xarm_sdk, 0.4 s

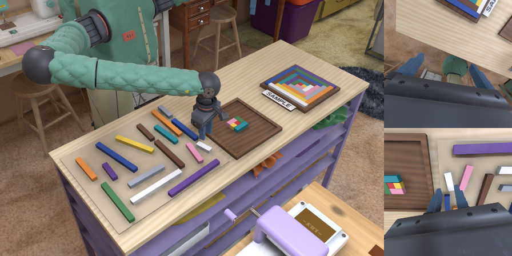R 805 -293 82, 0 0 -100, 5 -100 0, 30. L 629 302 292, 0 0 -100, 0 -100 0, 110. Camera 1384 -1063 983, -47 57 -67, 77 64 0
right.set_servo_cartesian([805.0, -292.6, 82.1, -179.9, -0.2, 2.9])
right.set_gripper_position(232)
left.set_servo_cartesian([628.9, 302.0, 291.9, 179.9, -0.1, 0.1])
left.set_gripper_position(850)

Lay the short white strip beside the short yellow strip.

right.set_servo_cartesian([803.7, -298.1, 78.7, -179.9, -0.2, 2.3])
left.set_servo_cartesian([629.3, 302.4, 291.3, 179.9, 0.0, 0.0])
